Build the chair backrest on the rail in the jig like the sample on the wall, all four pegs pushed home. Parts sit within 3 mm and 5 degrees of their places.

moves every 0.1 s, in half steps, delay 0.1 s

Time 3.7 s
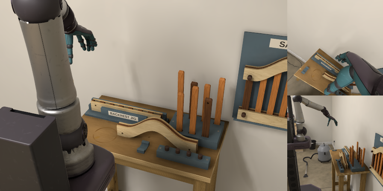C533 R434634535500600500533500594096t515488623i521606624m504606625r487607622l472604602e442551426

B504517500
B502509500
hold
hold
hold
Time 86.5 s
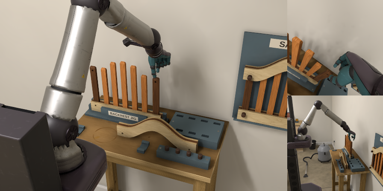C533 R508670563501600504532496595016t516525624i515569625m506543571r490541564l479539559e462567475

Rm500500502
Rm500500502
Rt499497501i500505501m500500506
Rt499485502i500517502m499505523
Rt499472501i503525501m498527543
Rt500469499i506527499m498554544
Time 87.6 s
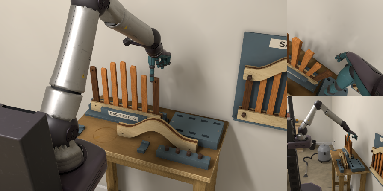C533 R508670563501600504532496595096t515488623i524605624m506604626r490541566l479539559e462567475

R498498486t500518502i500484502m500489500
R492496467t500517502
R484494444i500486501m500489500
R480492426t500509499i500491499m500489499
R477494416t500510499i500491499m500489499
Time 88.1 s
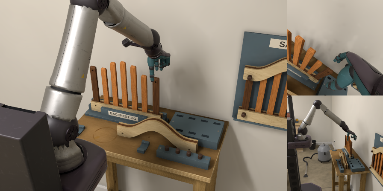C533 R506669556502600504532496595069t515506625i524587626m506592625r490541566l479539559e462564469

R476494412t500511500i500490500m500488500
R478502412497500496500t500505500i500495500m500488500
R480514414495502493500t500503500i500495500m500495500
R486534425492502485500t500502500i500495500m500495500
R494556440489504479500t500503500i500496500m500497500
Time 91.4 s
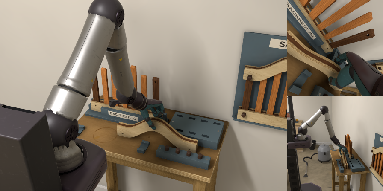C533 R507713532538591485538500593033t515523624i524570625m506571625r490540566l479539559e471581488

R502502498t500504500i500495500m500496500
R502502498t500504500i500495500m500496500
R502502498t500499500i500495500m500496500
R500502498i499500500m500496500
Ri500501500m500495500
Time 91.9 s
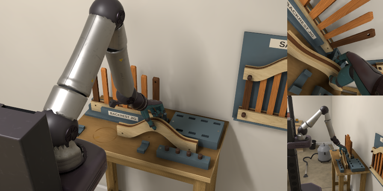C533 R507714533538591485538500593029t515523625i524566626m506567625r490540566l479539559e471581488

Rt500504499i500497499m500499500
Rt501512498i500493499m500497499r500500498l500500499
R500498498t501519496i499490498m500494497r500500497l500500497
R500492498t502520495i498490497m500492496l501500497
R500474498t502520495i498489497m500491497r500500497
R498450500r500500497l501501498e476462473
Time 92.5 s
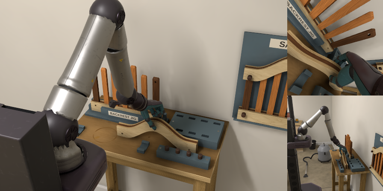C533 R507713532538591485538500593025t515525624i524565626m506565625r490540563l479539556e471581488

R484420504l500500498
R465398511r500500497l500500498
R446384519l500500498
R433376525r500501497l500501498
R427376528e379438442
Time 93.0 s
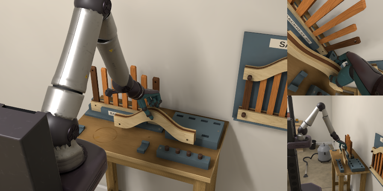C533 R501697535538591485538500593025t516525624i524565626m507565625r490540560l479540554e454568479

R425376530e417444426
R425376530r500501498l500501498e454450415
R425376528e478458410
R423376524
R421374527r499501499
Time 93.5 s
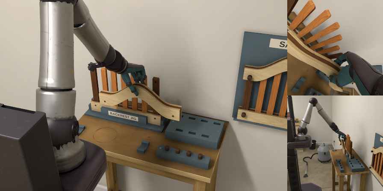C533 R487672541538591485538499593025t516525624i524565626m507565625r490542557l478541551e443557463

R422378537
R431384554
R446406582
R462428608
R480454626
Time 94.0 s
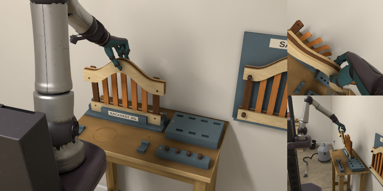C533 R473649552538591485538500593025t516525624i524565626m507565625r490542556l478541551e442556459

R493474630
R507494610
R513508583
R513510549
hold
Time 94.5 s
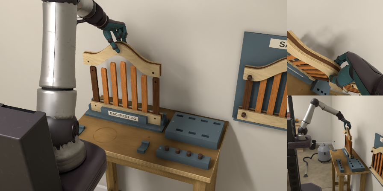C533 R472647576538591484538500593025t516525624i524565626m507565625r490542556l478541551e445563475

hold
hold
hold
R504506499500500502500e497504506
R504514499501498504500e499504508
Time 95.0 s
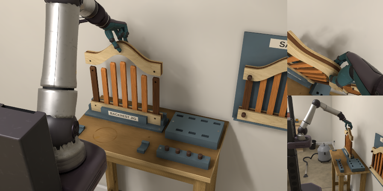C533 R473647577538591485538500593025t516525624i524565626m507565625r490542556l478541551e445564476

R504516499
R502514500
R502510498
R501508496
R501508496
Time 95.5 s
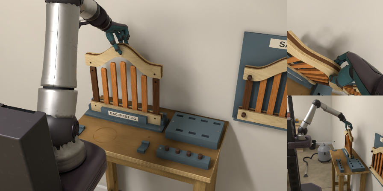C533 R473651578537592485537500593025t516525624i524565626m507565625r490542556l478541551e445565477

R501506496
R502506498
R500506498
R500508498
R499510496
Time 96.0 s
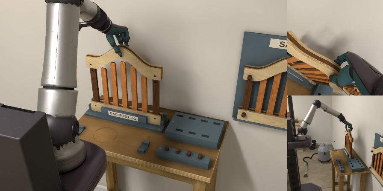C533 R473653577536592485537500593025t516525624i524565626m507565625r490542556l478541551e445565478

R501512496t500519495i499489497m499491496r500501500
R501514496
R502510498
hold
hold
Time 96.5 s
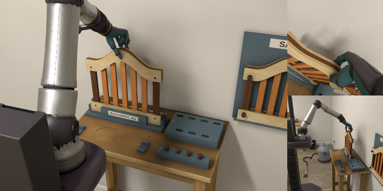C533 R473656577537592485537500593025t515525625i524565626m506565625r490543556l478541551e445566479

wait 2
R500502498500502500500t502525492i498487495m500489495
R500506498t502526492
R500512498500502502500
R502514498i498487496m499489495
R501516496
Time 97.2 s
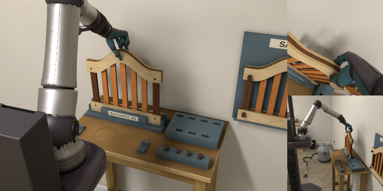C533 R473658578536592485538501593025t515525625i524564625m507565625r490543556l478541551e445567480

R501516496
R501514496
R502512498
R502508498
hold
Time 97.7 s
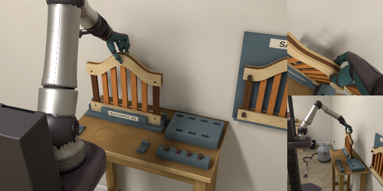C533 R473661578536592485538501593025t515525625i524565625m506565625r490543556l478541551e445567482

hold
Rt502520494i498490497m499492497
Rt501507499i499497499m500497499
R501500496t500499500i500501500m500501500
R501498496t500497500i501503500m500503500
R501490496t500495500i501505500m500505500
R501478496t501493500i500510500m500509500r500498503l500500503
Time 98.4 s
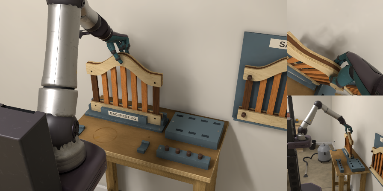C533 R473661578536592485538501593032t515521625i524568625m506568625r490543556l478541551e445567482

R501458496t500496500i499507500m500507500r500497504l500499503
R499442496t500499500m500504500r500498506l501498506
R500436498l500499504
R502440498t500501500l500500503e496488482
R502460498t500501500r500500502l500500502e494494489
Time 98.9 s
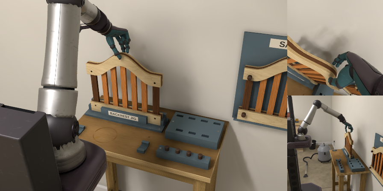C533 R473652577536592485538501593042t515518625i523575625m506575625r490540562l478540557e446565478

Rr500500502e495496495
Rr500500502
Rr500500502l501500501
hold
hold
Rt500499500i500501500m500499500
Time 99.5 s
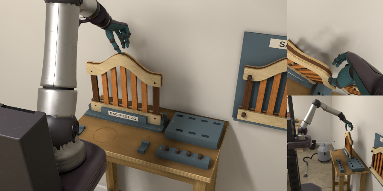C533 R473648578536592485538501593041t515519625i523575625m506575625r490540566l479540559e445564477

Rt500493501i499509502m499491496
Rt500482501i496520501m499476480
Rt500474499i494523499m500470460
Rt500476497i494521496m501480461l500499501
Ri495512497m501493475
Rm501498490
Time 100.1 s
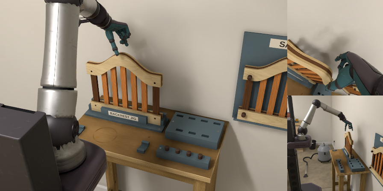C533 R473648578536592485538501593067t515491624i517602625m506543583r490540566l479539559e445564477

Rm500500494
Rm500501495
Rm500501497
R501498494t500511502i500490502
R502498473t500517502i500483502
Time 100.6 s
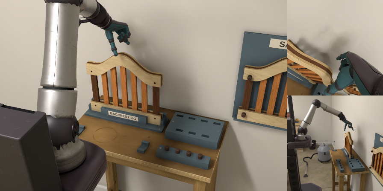C533 R473648577536592485538501593069t515490623i515603624m506544574r490540566l479539560e445564477

R505498447t500516501i500484501
R510498412t500511500i500489500
R515500385500502500500t500510500i500489500
R523514370500506498500t500514500i500488500
R533532368498514498500t500512500i500489500
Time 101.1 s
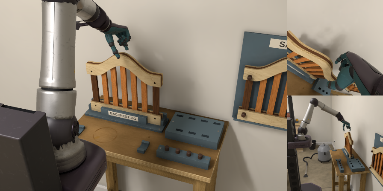C533 R474649564536592485538500592038t515510625i515582626m506544574r490540566l479539560e444558464

R545558383497522496500t500510500i500488500
R557578402496530497500t500509500i500494500
R566594417493538495500t500502500i500494500
R569604426493542495500t500504500e499524557
R570608432493542495500t500503499i500495499e500532573
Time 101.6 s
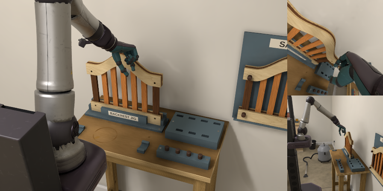C533 R484662542534591476554501584019t515523625i515569626m506544574r490540566l479539560e443558464

R572608432495542495500t501511497i501489497m500500498r500500498l500501498
R574608432495542495500t500501500i500501500m499500500r500500501l500501500
R574608432495542493500m500500501r500500501
R574608434493542493500i499506501m500500501r500500501l501500501
R574608434493542493500
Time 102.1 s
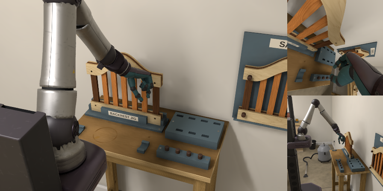C533 R498684529529588463577502564014t515527624i516567625m506544574r490540566l478540560e445567480

R574608434495542495500
R572608434495542495500e532584589
R568608436495540495500
R559606444495536495500
R543600458497526496500
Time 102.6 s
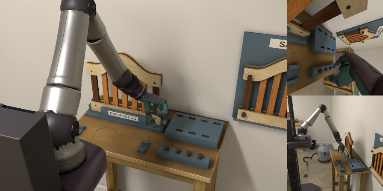C533 R512706516519586452592501540015t515526625i515568625m506544574r490540566l479539560e452583498

R527592474
R513580488500506498500
R503568494
R499546496
Re494524513
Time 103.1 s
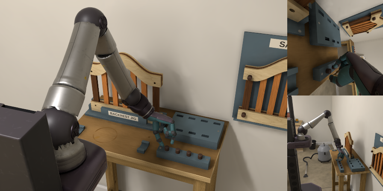C533 R517724512516585450595500531015t515526625i515568625m506544574r490540566l479539560e456597506

hold
hold
hold
hold
Rt500506500i500496500
R500500500
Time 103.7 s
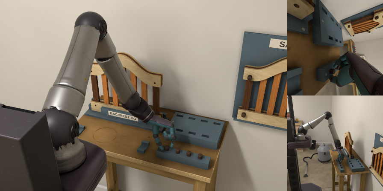C533 R517725511517585450595500531015t515526625i515568625m506544574r490540566l479539560e455598507

R500502498t500506500i500496500
Rt500505500i500496500
R502504498t500505500i500496500
Rt500501500i500496500
Rt500503499i500497499
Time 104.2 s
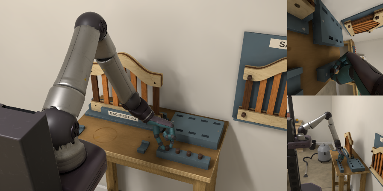C533 R517726512517585450595500531005t515532625i515562626m506543574r490540566l479539560e455599507

R500498498t501508497i501494498m500500498r500500498l500500498
Rt502513496i502491497m500500497r500500497
R500494498t502513496i502491497m500500497r500500497l500500497
R500482498i501490497m500500497r500500497
R502464498m500500497r500500497l501501498
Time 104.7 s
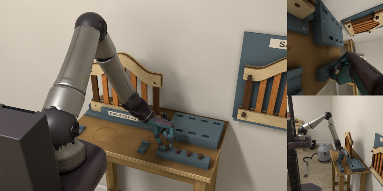C533 R517726512517585450595500531004t515534624i516562625m506544571r490540563l479540557e455598507

R502446498m500500497r500500497l501501498
R498432500500502500500m500500497r500500497l501501498
R483426508506508497500i502489497m500500497l500500498
R462426519513518492500m500500497r500501497l500500498e466446470
R432436535524532485500
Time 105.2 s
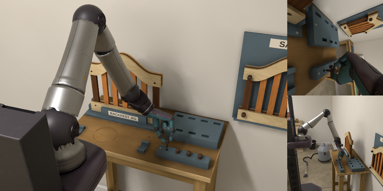C533 R515713513516586452596498527004t515534624i516562625m506544566r490540559l479540553e453588501

R406444549534544479500m500500497r500501498l500501498
R387452560539552475500
R379454565543554474500
R376454565543556472500m500501499r500501499l500501499e419498501
R375456563545556474500e419502501
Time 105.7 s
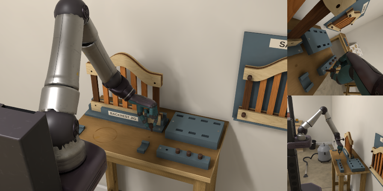C533 R496704524517593468598480495004t515534624i516562625m506544563r490541557l478541552e439583499

R375456563545552474500e419506501
R375456563547546474500r499501499e421506496
R375456563549534473500e416506491
R375458561553520473500
R375458559557502470500
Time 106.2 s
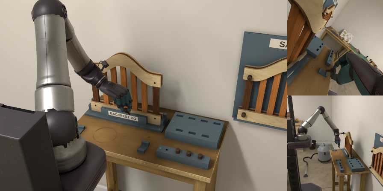C533 R471695539529596492585471457004t515534624i516562625m507545563r490542556l478542551e422584498

R377460559560488468500
R380462556562474465500e388506459
R384464554560466466500e385516455
R386466554560462466500e383528453
R390466553560460466500
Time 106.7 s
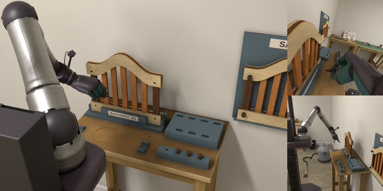C533 R447687552547581534584470455004t515534624i516562625m507545563r490542556l478542551e400586490

R398468554556462466500
R411472556550466469500
R444480564537474477500
R481488571524484487500
R509494567
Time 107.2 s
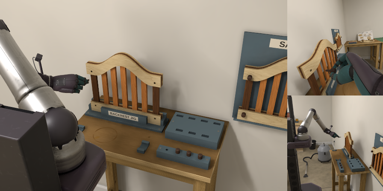C533 R429680567549552570587466465004t515534624i516562625m507545563r490542556l478542551e385596486

R520496558
R515498536
R508498517
hold
hold
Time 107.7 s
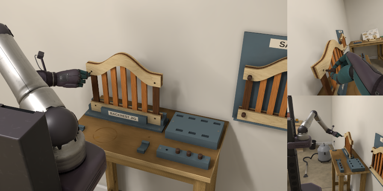C533 R432680575549550572587466465004t515534624i516562625m507545563r490542556l478542551e386599490

hold
R502498502
R503500506
R503500508e494510503
R505500507
R505498507
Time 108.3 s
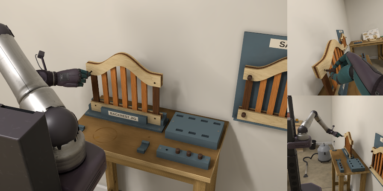C533 R432680577548550572587466465004t515534624i516562625m507545563r490542556l478542551e386600490

R507498507
R507498507t502511497i501489496r500501500
R505498507
R505498505
hold
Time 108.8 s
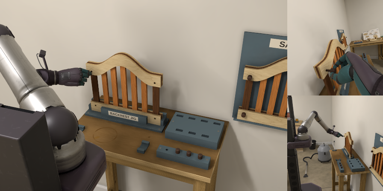C533 R433680579548550572587466465004t515534624i515561625m507545563r490543556l478542551e387601491

hold
hold
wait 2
R502498502500502500500t502514495i502486495
R503498510502504500500t502515495
R506498517502506500500
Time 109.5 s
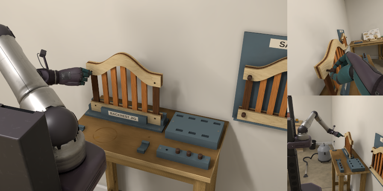C533 R433680580549550572587466464004t516534624i515561625m507545563r490543556l478542551e387601492

R509498525502506500500i503485495
R512498527
R511500525
R511498519
R508498515
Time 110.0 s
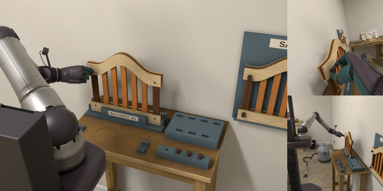C533 R435680585551549570586466461004t516534624i517561625m507545563r490543556l478542551e389605496

hold
hold
hold
hold
R502500498t501507498i500492498
